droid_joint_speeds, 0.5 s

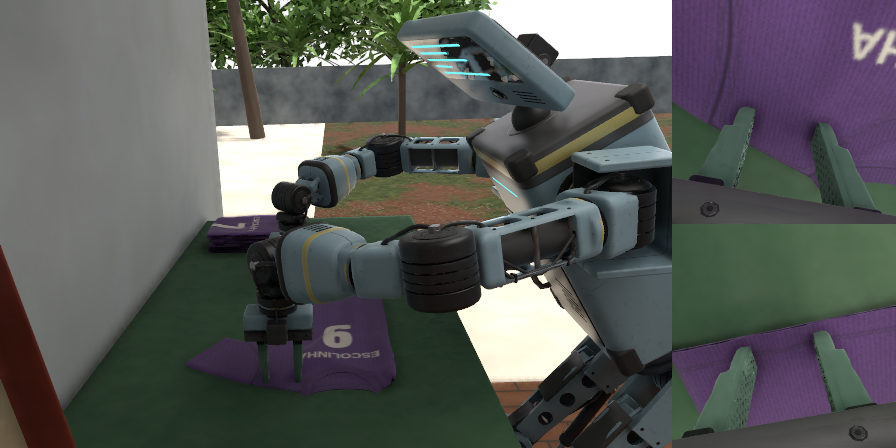R joints 119 34 -101 79 -89 79 -45, 597 -223 15, 0 0 -100, -100 0 0, 44. L joints 116 33 -97 79 89 -80 -44, 596 205 14, 0 -1 -100, -100 1 0, 44. Torso joints 364. Base. Camera 496 1131 539, 0 -96 -27, -100 1 -3

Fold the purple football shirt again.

[0.00, 0.00, 0.00, 0.00, -0.01, -0.01, 0.00, 0.57, -0.01, -0.01, 0.00, -0.01, 0.01, 0.00, -0.01, 0.58, 0.000, 0.000, 0.000, 0.000]
